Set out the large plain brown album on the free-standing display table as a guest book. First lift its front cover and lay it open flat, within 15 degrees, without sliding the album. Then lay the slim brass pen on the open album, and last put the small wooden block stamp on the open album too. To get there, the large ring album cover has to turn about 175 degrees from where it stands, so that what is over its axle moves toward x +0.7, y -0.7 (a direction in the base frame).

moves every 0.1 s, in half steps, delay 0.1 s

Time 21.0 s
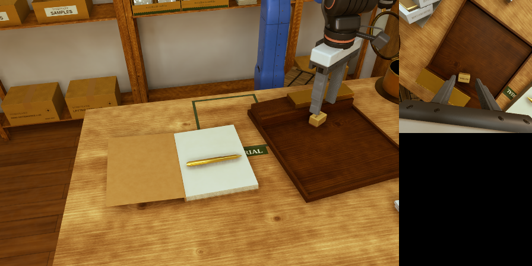C541 R576629424500600500426500433058

R505552506
R502548504
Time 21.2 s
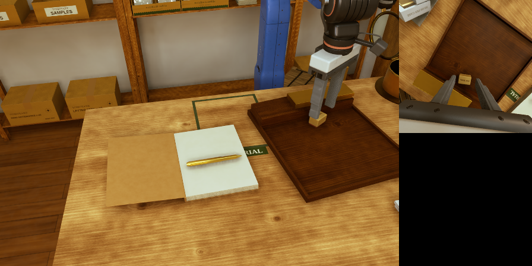C541 R576634424500600500425500433058

R501534502
R500516500
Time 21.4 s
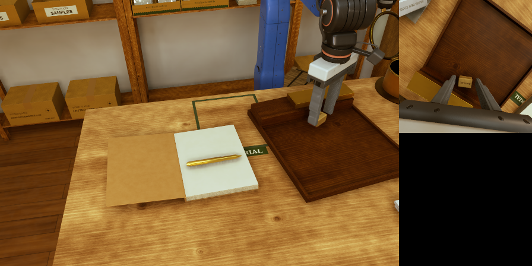C541 R576640424500600500425500433058

R503504501
hold
